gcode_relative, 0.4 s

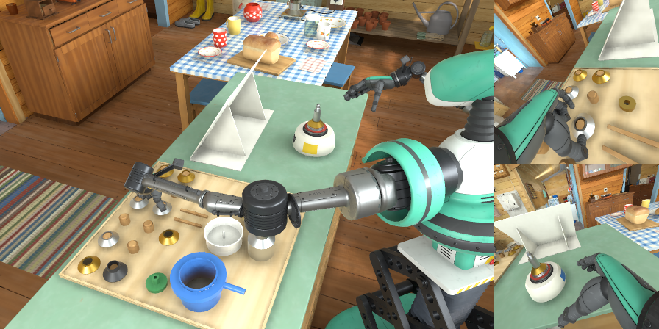R 612 -72 139, -28 71 -65, 92 39 4, 96, tips 15 -12 123, 21 106 124, 4 106 125, -13 107 122, -28 104 102. L 448 703 49, 1 -21 -98, -100 -8 1, 36, tips 15 -12 112, 15 -82 113, 6 -44 74, -10 -40 66, -21 -39 60. Base. Camera -422 748 858, 73 -27 -63, -35 -94 0

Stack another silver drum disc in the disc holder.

T2 G91 G1 X0.6 Y-0.1 Z-20.4
